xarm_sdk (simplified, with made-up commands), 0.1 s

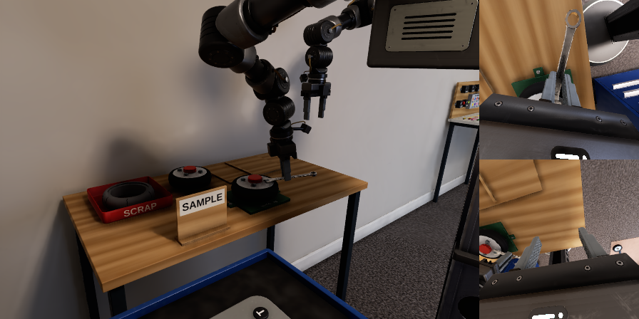R 440 -300 1066, 0 0 -100, -26 -96 0, 70. L 391 -28 918, -8 -17 -98, -74 67 -6, 13. Base. Camera -46 770 1255, 59 -75 -30, -79 -62 1
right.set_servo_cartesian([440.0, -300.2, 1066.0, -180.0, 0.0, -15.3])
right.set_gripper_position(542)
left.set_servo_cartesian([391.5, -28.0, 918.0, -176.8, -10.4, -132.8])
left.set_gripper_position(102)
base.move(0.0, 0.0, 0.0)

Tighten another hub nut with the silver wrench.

right.set_servo_cartesian([440.1, -299.9, 1066.1, -180.0, 0.0, -15.2])
left.set_servo_cartesian([383.7, -18.5, 918.9, -177.0, -10.4, -143.7])
left.set_gripper_position(4)
